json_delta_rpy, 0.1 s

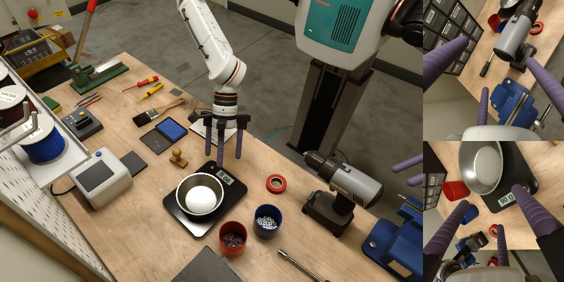R 683 17 113, 43 31 -85, 16 -95 -27, 89. L 540 432 245, 68 -48 -55, -70 -64 -30, 116. Camera 1033 357 771, -43 -47 -77, -70 71 -4

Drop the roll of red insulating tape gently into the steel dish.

{"right": {"position": {"x": -15.8, "y": 17.6, "z": 1.5}, "rotation": {"roll": 0.2, "pitch": -0.3, "yaw": 1.3}}, "left": {"position": {"x": 0.2, "y": 0.4, "z": -0.3}}}
